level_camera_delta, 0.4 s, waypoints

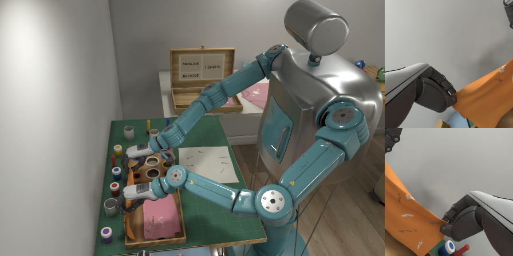R -211 793 803, -37 93 -5, -92 -38 -14, 0, tips 15 37 123, 21 52 125, 5 51 125. L -181 776 604, -37 93 -6, 92 38 14, 0, tips 15 -41 122, 21 -55 125, 4 -55 124. Base. Camera 1696, 2 59 81, 100 -4 0

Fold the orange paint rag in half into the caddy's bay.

R507514500500500500500t500505498i499496498m500498499 L507508501t500497499i499503498m500500500
